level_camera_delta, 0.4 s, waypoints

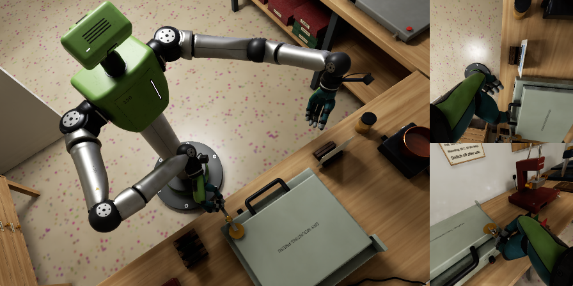R -108 1031 221, 71 65 -27, -34 -1 -94, 2, tips 18 42 121, 18 54 125, 3 63 127, -15 61 123, -28 53 109. L 253 918 458, -26 53 -81, -8 -84 -53, 54, tips 15 -12 124, 21 -82 125, 4 -81 125, -13 -82 122, -28 -84 110. Camera 1199, -12 91 41, 99 13 0

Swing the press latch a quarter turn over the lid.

R506502508501499498498t500518491i501483493m501487495r502492497l500500500 L501500502500500500501t500500500i500500500m500500500r500500500l500501500
